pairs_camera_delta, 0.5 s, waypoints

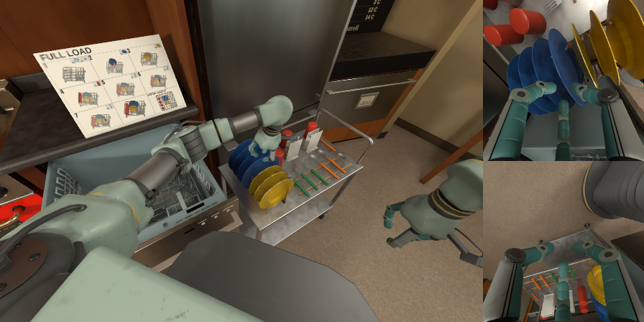R 401 189 473, 0 66 75, -94 -25 22, 34, tips 0 -25 146, 22 12 146, -21 12 147. L 83 -25 735, -11 52 85, 50 76 -41, 27, tips 0 21 147, 19 -11 147, -19 -11 146. Base. Head 20 48. Camera 919, 0 -67 -74

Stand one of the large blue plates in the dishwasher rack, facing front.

R: position x=+0 y=+0 z=+0 rotation rx=+0.0 ry=+0.0 rz=-0.1 grip=+1 thumb thumb_x=+0 thumb_y=+0 thumb_z=+0 index index_x=+0 index_y=+0 index_z=+1 middle middle_x=+0 middle_y=+0 middle_z=+0 | L: position x=+2 y=+15 z=+12 rotation rx=+0.1 ry=+0.1 rz=-0.2 grip=-12 thumb thumb_x=+0 thumb_y=-6 thumb_z=+0 index index_x=-5 index_y=+3 index_z=+0 middle middle_x=+4 middle_y=+3 middle_z=+0 | base forward=+0 left=+0 turn_left=+0.0
